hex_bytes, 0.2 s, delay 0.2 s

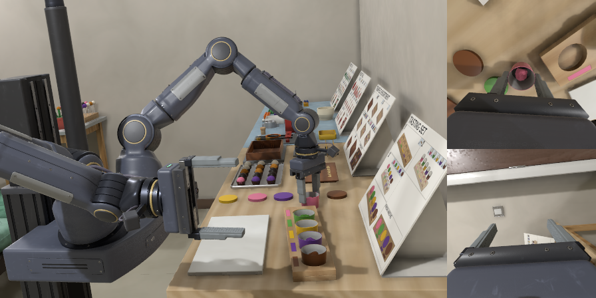R -8 260 762, 96 0 -28, 0 100 0, 110. L 210 486 1385, 0 100 0, -73 0 -68, 54. Base. Camera 520, -2 22 97, 100 9 0

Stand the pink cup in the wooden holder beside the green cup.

80080080080080080001180580E6F18008008008B0800800800
